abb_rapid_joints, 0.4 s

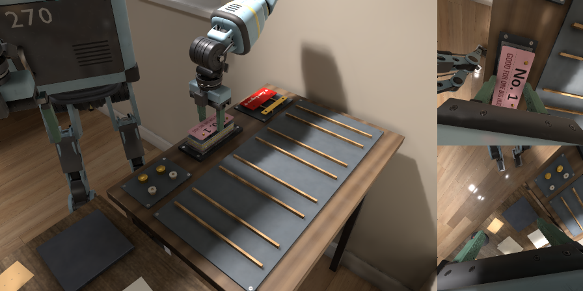R joints 98 27 -82 106 -94 96 -101, 425 -80 254, 0 0 -100, 0 100 0, 110. L joints 33 78 -61 137 50 -73 1, 229 332 61, 0 1 -100, 87 50 0, 57. Torso joints 488. Base. Camera 976 110 627, -73 24 -64, 32 95 -2
T_ROB_R: MoveAbsJ [98.0,26.7,-82.2,106.5,-94.4,96.2,-100.8], vmax, fine, tool0;
T_ROB_R: g_MoveTo 110.0;
T_ROB_L: MoveAbsJ [33.4,78.3,-60.9,137.1,50.1,-72.7,1.5], vmax, fine, tool0;
T_ROB_L: g_MoveTo 57.1;
Set_torso [487.8];
Set_base [0.0,0.0,0.0];

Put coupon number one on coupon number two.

T_ROB_L: MoveAbsJ [32.8,77.4,-61.4,135.9,49.0,-72.0,1.3], vmax, fine, tool0;
T_ROB_L: g_MoveTo 51.1;
Set_base [0.0,0.1,0.0];
